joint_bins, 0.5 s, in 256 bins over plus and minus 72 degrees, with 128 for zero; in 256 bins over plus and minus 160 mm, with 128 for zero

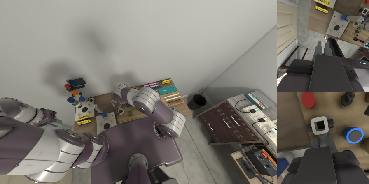R joints -41 60 46 58 -62 11 102, 412 68 30, 25 -1 -97, 0 -100 1, 28. L joints 47 -4 8 132 0 45 -39, 231 372 417, 0 0 -100, 14 -99 0, 13. Torso joints 921. Base. Camera 7 -17 931, 50 -14 -86, -27 -96 0

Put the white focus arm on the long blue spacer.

126 106 121 154 139 130 118 0 128 128 128 128 128 128 128 35 128 128 128 128
